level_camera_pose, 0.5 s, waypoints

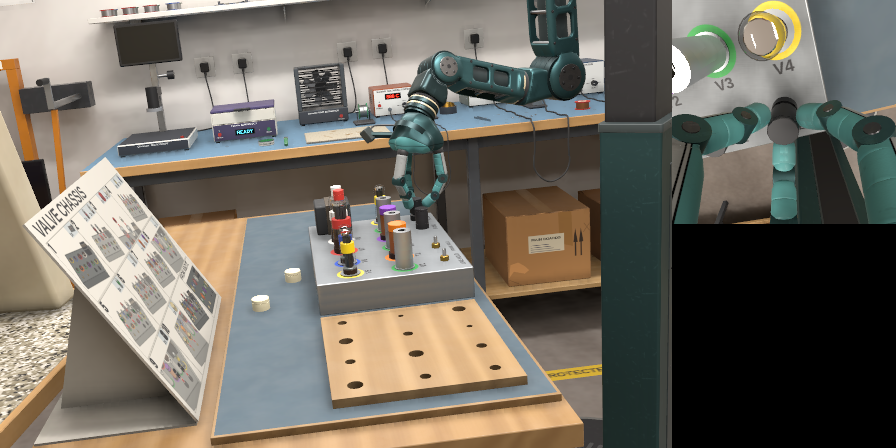R 115 352 1413, -8 100 -2, 67 7 74, 23, tips 0 -20 153, 17 10 153, -17 10 153. Base. Camera 452, -3 26 96, 99 10 0
R529588603492600498567507574023t500500500i500500500m500500500 B500500500

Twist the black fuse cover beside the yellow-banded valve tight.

R529588603491600498472500596022t500503500i497498500m502499500
